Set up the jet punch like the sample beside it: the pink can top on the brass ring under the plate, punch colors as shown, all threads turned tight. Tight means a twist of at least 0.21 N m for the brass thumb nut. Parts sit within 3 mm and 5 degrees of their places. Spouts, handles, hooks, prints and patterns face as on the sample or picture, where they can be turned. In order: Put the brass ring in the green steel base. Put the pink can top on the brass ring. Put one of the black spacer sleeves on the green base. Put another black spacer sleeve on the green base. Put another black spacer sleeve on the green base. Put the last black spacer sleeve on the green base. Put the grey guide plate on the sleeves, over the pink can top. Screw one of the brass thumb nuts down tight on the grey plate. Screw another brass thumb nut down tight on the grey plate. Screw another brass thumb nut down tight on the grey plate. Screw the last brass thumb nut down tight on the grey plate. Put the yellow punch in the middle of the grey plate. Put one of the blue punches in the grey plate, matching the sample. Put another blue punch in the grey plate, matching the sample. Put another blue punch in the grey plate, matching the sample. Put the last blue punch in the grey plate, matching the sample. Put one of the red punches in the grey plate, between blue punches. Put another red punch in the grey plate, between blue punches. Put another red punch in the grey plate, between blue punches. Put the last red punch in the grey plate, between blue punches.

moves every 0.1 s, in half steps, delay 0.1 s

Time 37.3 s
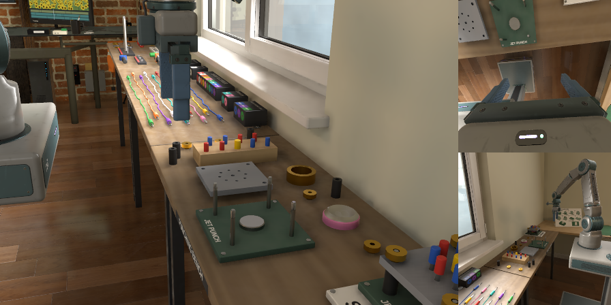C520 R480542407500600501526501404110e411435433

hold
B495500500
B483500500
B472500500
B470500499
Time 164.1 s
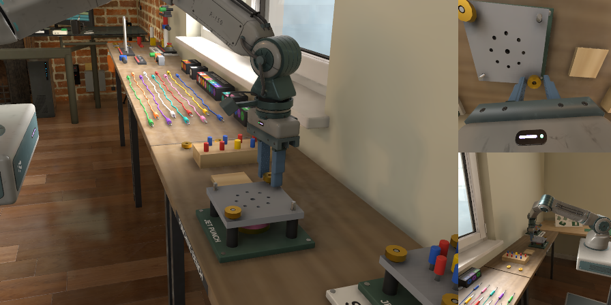C520 R519589450500600500441500581037e452490492

R502498500500392500500
R500498498500390500500
R500500498500390500500
R500500500500392500500e500478476
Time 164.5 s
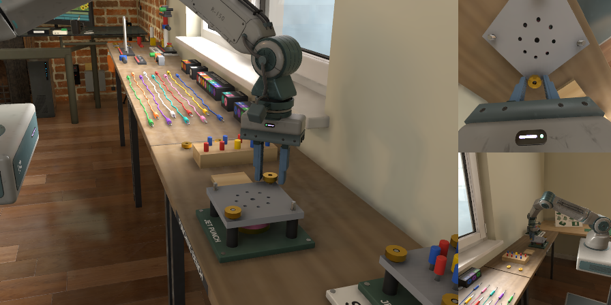C520 R520589450500600500401500514035e453485487

R500500500500392500500
R500498500500390500500
R500498498500390500500e500476472
R500500500500392500500
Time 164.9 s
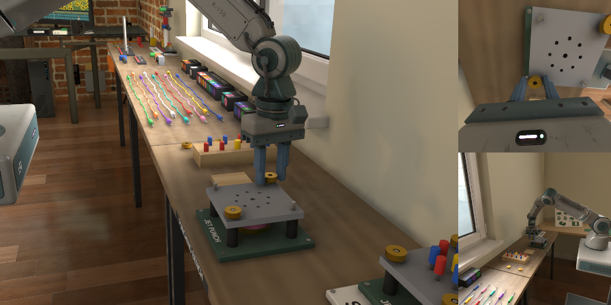C520 R520589450500600500421500438035e453480481

R500500502500392500500
R500498498500390500500
R500498498500390500500e501482468
R500500500500392500500
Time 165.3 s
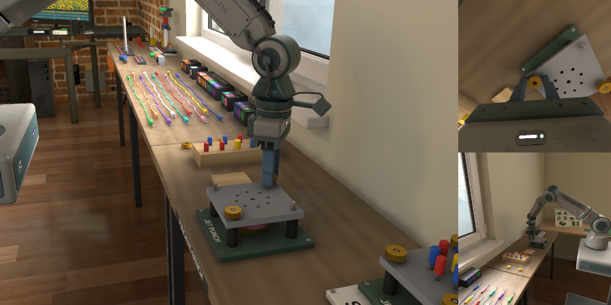C520 R519589450500600500480500402035e453477475

R500500500500392500500
R500500498500392500500
R500500500500392500500
R500500500500392500500
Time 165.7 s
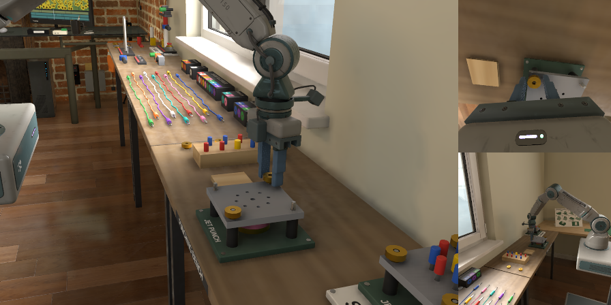C520 R519589450500600500557500418035e454474467

R500500500500390500500e499492467
R500498500500390500500
R500498500498392500500
R500500498500392500500
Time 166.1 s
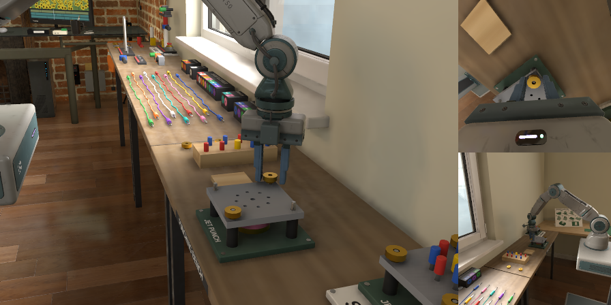C520 R520589451500600500600500495035e454471457

R500502498500392500500
R500500500500392500500
R498498500500400500500e501496470
R500500500500414500500
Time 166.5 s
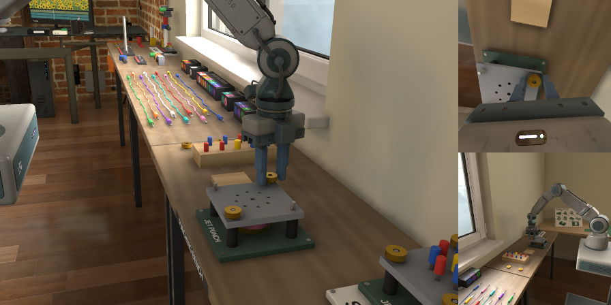C520 R519589450500600500580500560035e454471450

R500500500500446500500
R500500500
hold
hold
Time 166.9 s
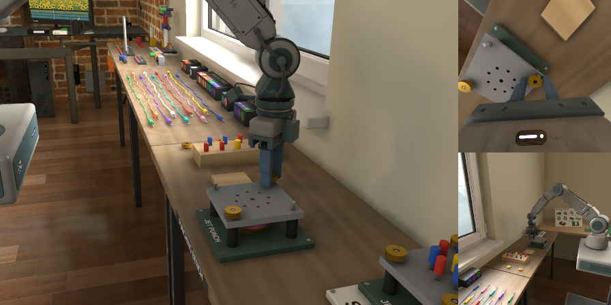C520 R519589450500600500548500588035e454470447

R500500500500536500465
R500500500500572500500
R500500500500594500500
R500500500500602498500
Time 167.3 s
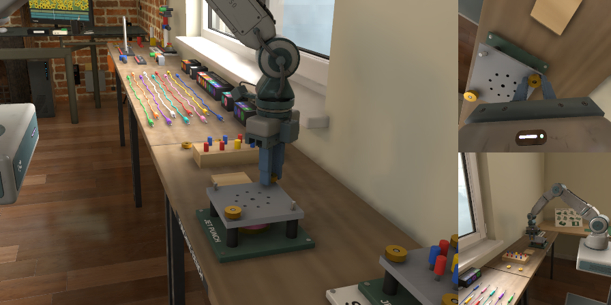C520 R519589450500600500575500566027e454471451

R500500500500606500500
R500500502500606500500e499506544
R502500502500606500500
R502500502500606500500
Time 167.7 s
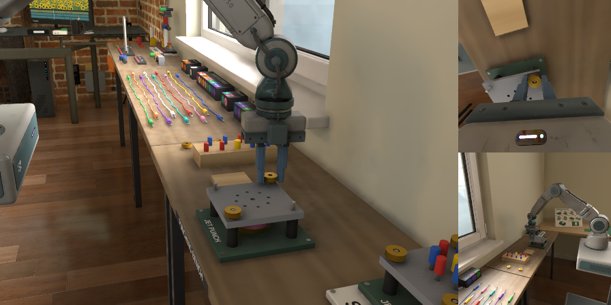C520 R519589450500600500600500494027e454471459

R502500502500606498500
R504500503500606498500e498512540
R504500501500606500500
R504500501500606500500
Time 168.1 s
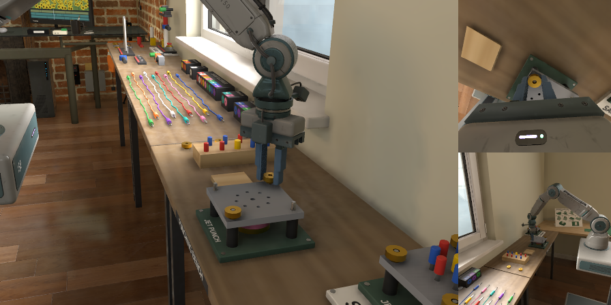C520 R519589450499600500567500425027e453474467

R504500501500606498500
R504500501500606498500e498516540
R500502500500606500500
R500502500500606500500
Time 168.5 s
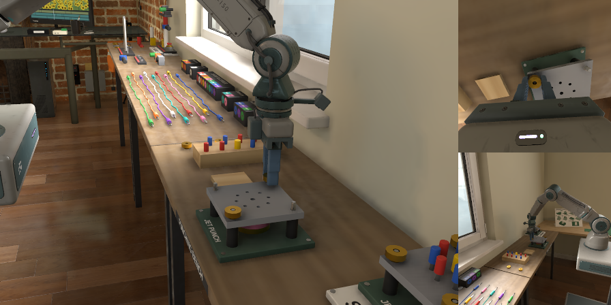C520 R519589450500600500504500400025e453476473

R500502500500606500500
R500502500500606500500
R500502502500606500500e498524536
R500502502500606500500
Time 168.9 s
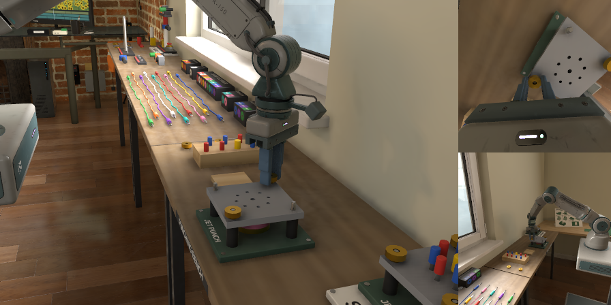C520 R519589450500600500425500433025e453481482

R500502502500606500500
R500502502500606500500
R500502502500606500500e497528530
R500502502500606500500
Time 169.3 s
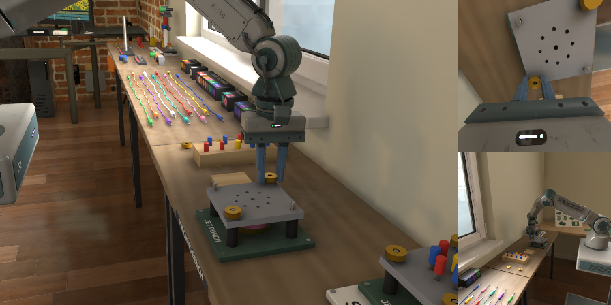C520 R519589450500600500400500506025e453486488

R500502502500606500500
R502502502500606500500
R502502502500606500500e498528524
R502502502500606500500
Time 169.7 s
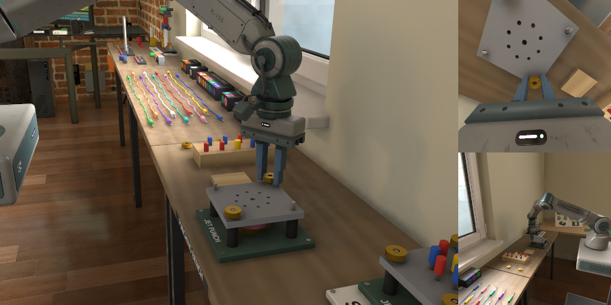C520 R519589450500600500433500574025e452492493

R502502502500606500500
R502502500500606500500
R502502500500598500500e499526518
R502502500500584500500
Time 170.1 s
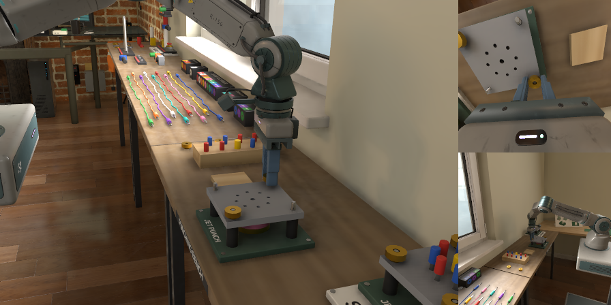C520 R519589450500600500505500600025e452497496

R502502500500552500500
R502502500500520500500
hold
hold
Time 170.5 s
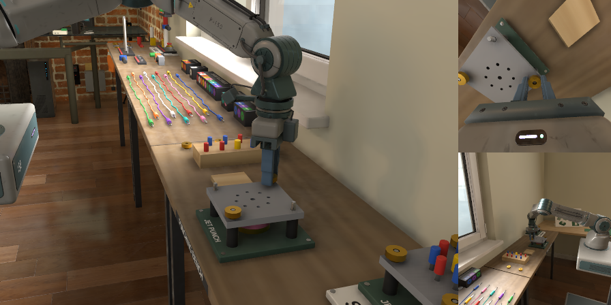C520 R519589450500600500536500593025e452498498

R502502500500462500510
R502502500500424500500
R500502500500402500500e500478486
R498500498500396498500
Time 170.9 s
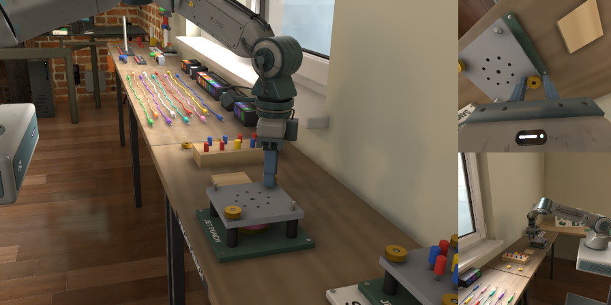C520 R520589451500600500501500600035e452495496

R498500500500392500500e501478484
R500498500500390500500
R502500500500390500500
R500498498500392500500e503478478
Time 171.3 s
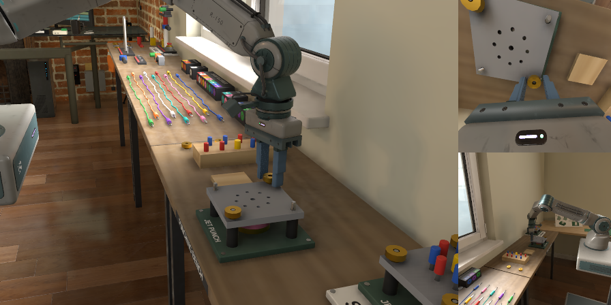C520 R519589451500600500436500577035e452491493

R500498498500392500500
R500500500500392500500
R500500500500392500500
R500500498500392500500e502480476
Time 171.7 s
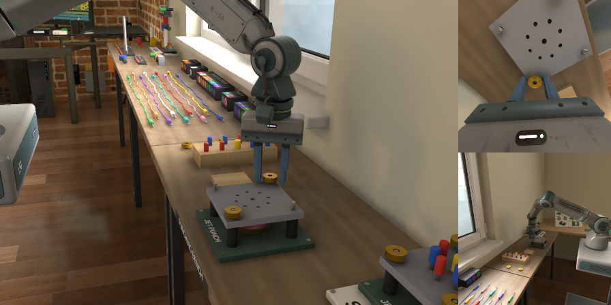C520 R520589451500600500400500508035e452486488

R500500500500390500500
R500500500500390500500
R500498500500392500500
R500498500498392500500
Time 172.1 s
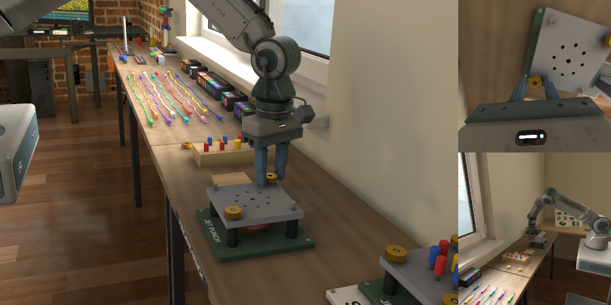C520 R519589450500600500432500427035e453480479

R500500500498392500500e500482472
R500500500500392502500
R500500498500392502500
R500500498500392500500
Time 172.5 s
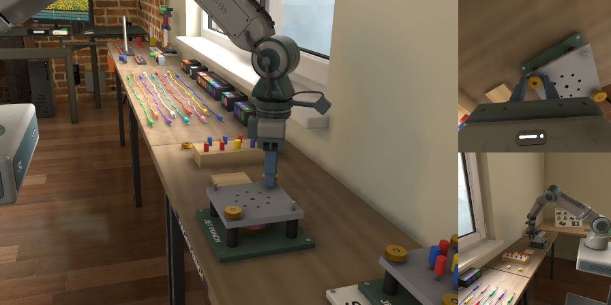C520 R520589450500600500506500400035e454476472

R498498500500392500500e501484466
R498500500500392500500
R500500500500390500500
R500500498500390500500
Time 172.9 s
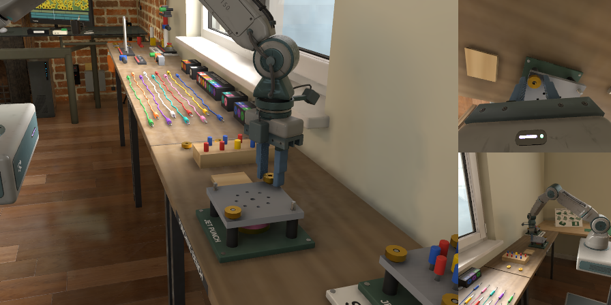C520 R519589450500600500576500435035e454473464

R502498500500392500500e501492466
R502498500500392500500
R500500500500392500500
R498500498500392500500
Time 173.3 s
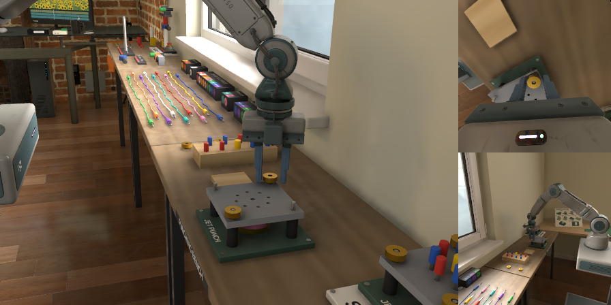C520 R520589451500600500600500510035e454471456

R498500500500392500500
R500500500500394500500e501498468
R500500500500400500500
R500500500500414500500
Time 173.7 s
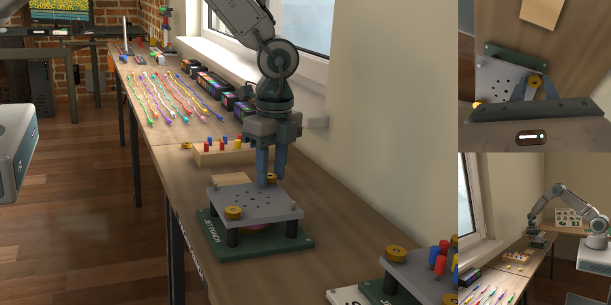C520 R519589450500600500570500571035e454471450

R500500500500448500500
R500500500500480500500
hold
hold
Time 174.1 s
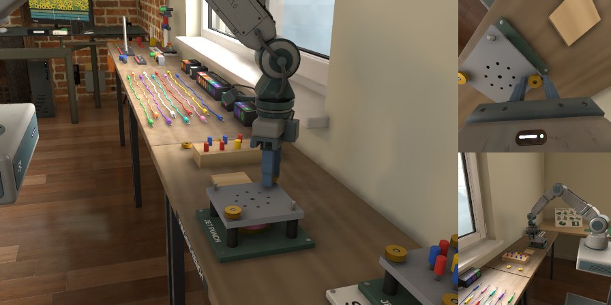C520 R519589451500600500535500594035e455471446

R500500498500538500465
R500500500500574500500
R500500502500596498500
R498500500500604500500
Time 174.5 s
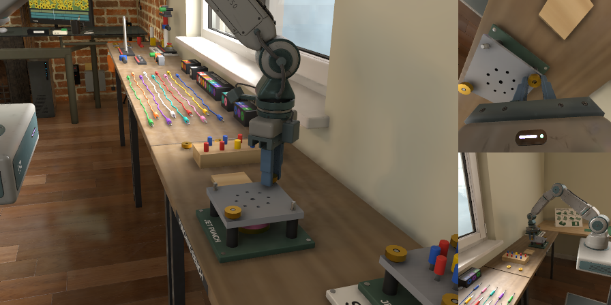C520 R520589450500600500565500576026e454470450

R500500502500606500500e499504544
R500500502500606500500
R500500502500608500500
R502500502500608500500
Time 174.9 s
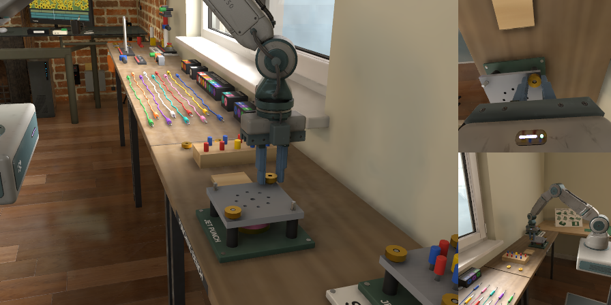C520 R519589450500600500598500518026e454471456

R502500502500606500500e499512542
R504500503500606498500
R504500503500608498500
R502500500500608498500
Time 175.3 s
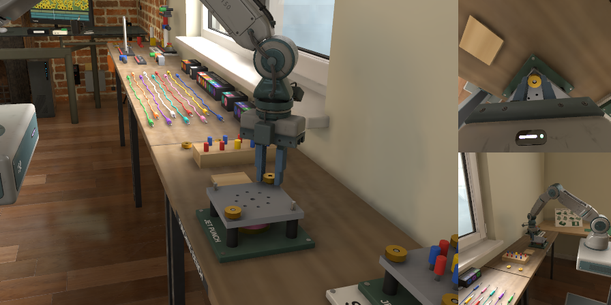C520 R519589450500600500582500442026e454473465

R502500500500606500500e500516540
R502500500500606500500
R502500500500608498500
R502500500500608498500
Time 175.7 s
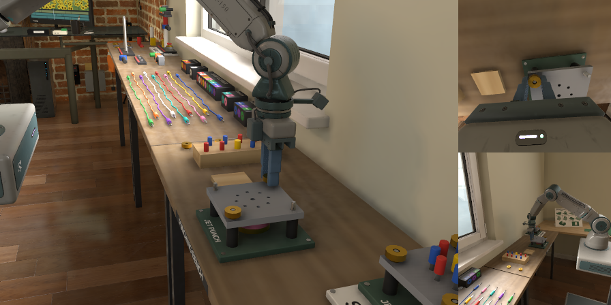C520 R519589450499600500506500400025e453477475

R502500500500606500500e498522536
R502500500500606500500
R502502500500608498500
R502502500500608498500
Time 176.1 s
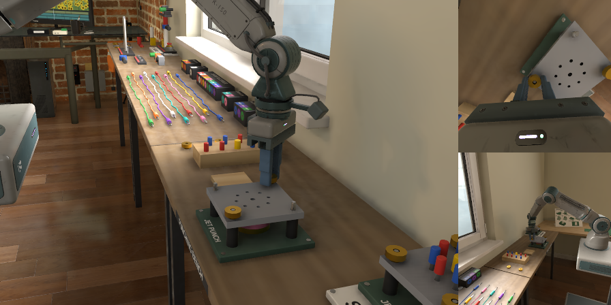C520 R519589450499600500441499419025e453480480

R502502500500608500500e499526532
R502502500500608500500
R502502500500606500500
R500502500500606500500e498526528
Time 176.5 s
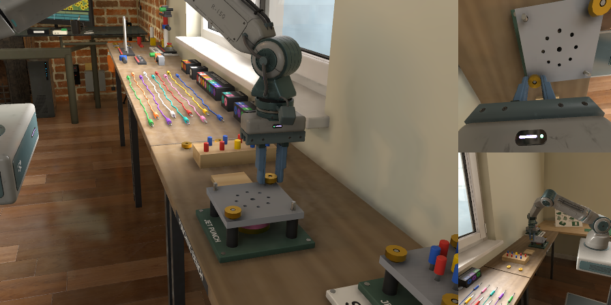C520 R519589450500600500400500496025e453486487

R500502500500608500500
R500502500500608500500
R500502500500608500500e498528524
R500502500500608500500
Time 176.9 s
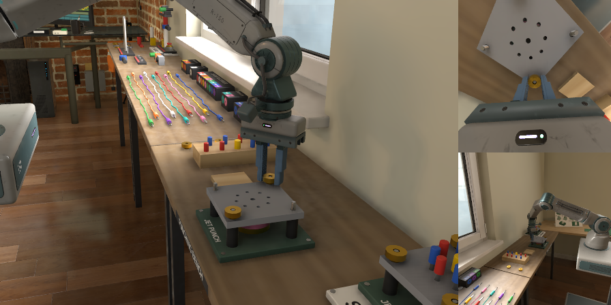C520 R519589450500600500420500560025e453490491

R500502500500606500500
R500502500500606500500
R500502500500600500500e499526516
R500502500500586500500
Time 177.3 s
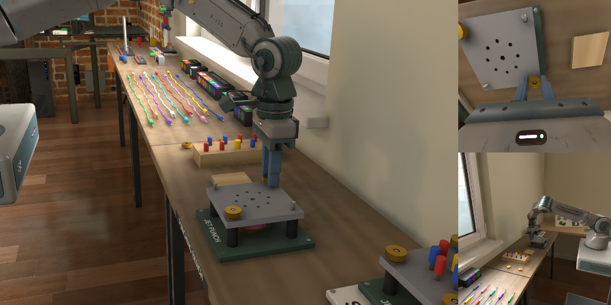C520 R520589450500600500496500600025e452496496

R500502500500552500500
R500502502500520500500
hold
hold
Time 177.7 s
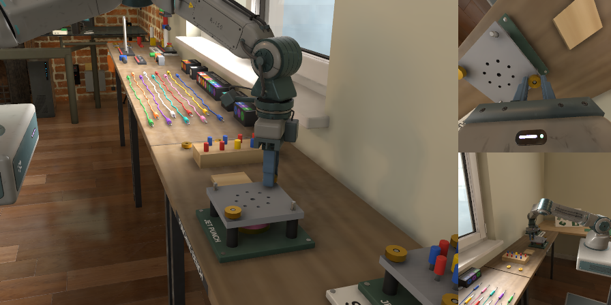C520 R520589450500600500528500596025e452498497

R500502502500462500510
R500502502500424500500e501488492
R500500498500402500500
R498500498500394500500
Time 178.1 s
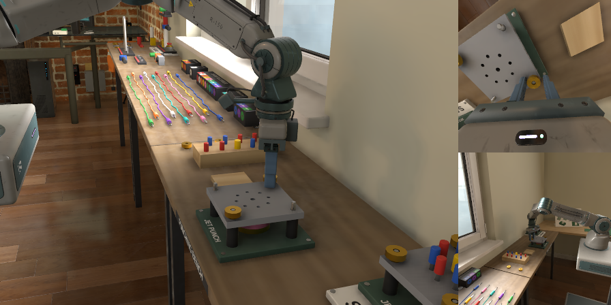C520 R520589451500600500493500600035e452495496

R498500500500392500500e501476484
R500498500500392500500
R500498500500390500500
R500498498500390500500e501476478
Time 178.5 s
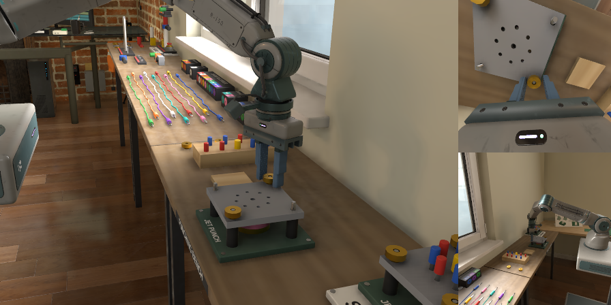C520 R519589451500600500430500572035e452492493

R500500498500392500500
R500500500500392500500
R500498500500390500500e500476476
R500500498500390500500
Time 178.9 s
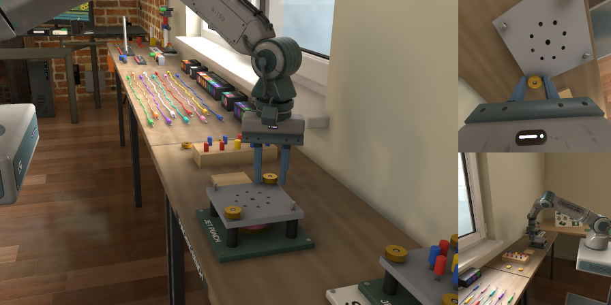C520 R519589451500600500400500499035e453486487

R500500500500392500500
R500500498500392500500
R500498500500390500500e502480472
R500500500500390500500
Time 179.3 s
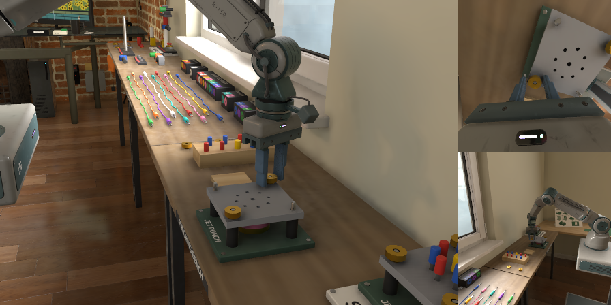C520 R519589450500600500439500421035e453480479

R500500500500392500500
R500500498500392500500
R500498500500392500500
R500500500500390500500e501486468
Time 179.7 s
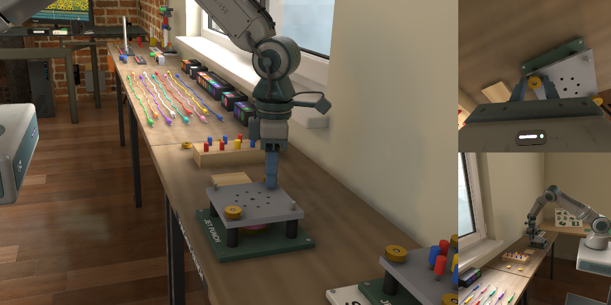C520 R520589450500600500505500400035e454477474

R500500500500390500500
R500500500500392500500
R500498500500392500500
R500498498500392500500
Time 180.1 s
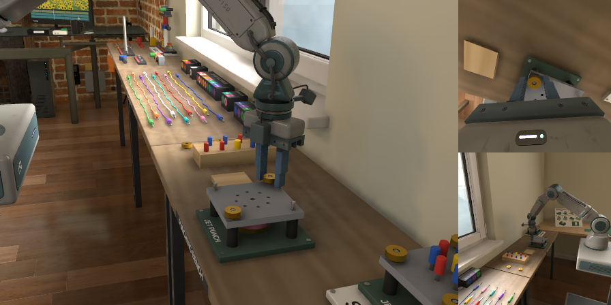C520 R519589450500600500582500442035e454473464

R500500500500392500500
R500500500500392500500e499492467
R500500500500400500500
R500500500500414500500
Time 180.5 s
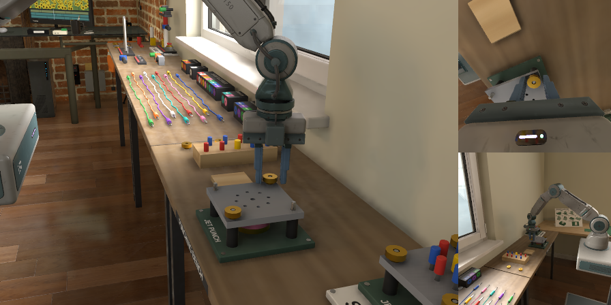C520 R519589450500600500600500509035e454472458

R500500498500446498500
hold
R500500502500498500500
hold
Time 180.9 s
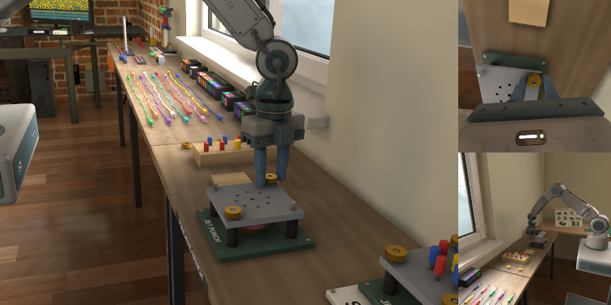C520 R519589450500600500587500549035e454471453

R500500500
R500500500500506500465
R500500500500536500500
R500500500500572500500
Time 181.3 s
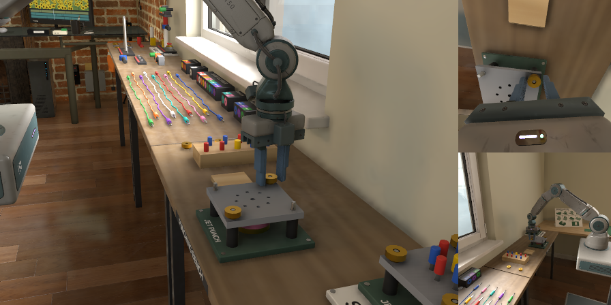C520 R519589450500600500588500547026e454471453

R502500500500596500500
R502500500500606500500e499508544
R502500500500608500500
R502500500500610500500
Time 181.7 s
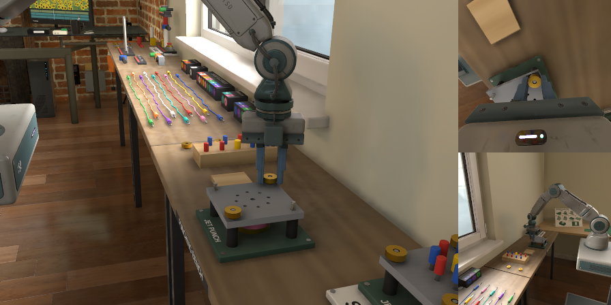C520 R519589450500600500599500486025e454472460

R502500500500610500500
R502500500500610500500
R504500501500610500500e499518544
R504500501500610500500
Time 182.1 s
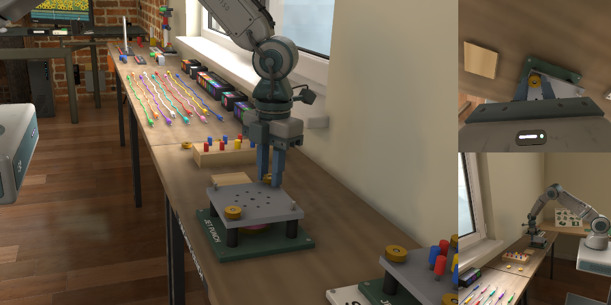C520 R519589450500600500559500419025e454474468

R504500501500610500500
R504500501500612498500
R504500501500612498500e498522538
R504500501500610500500
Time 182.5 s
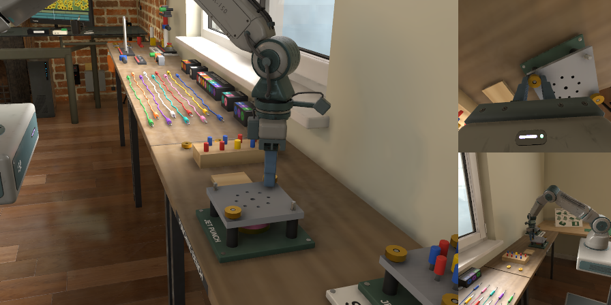C520 R519589450499600500482500402025e453478476

R504502499500610500500
R502502498500610500500
R502502498498610500500e499528534
R502502498498610500500
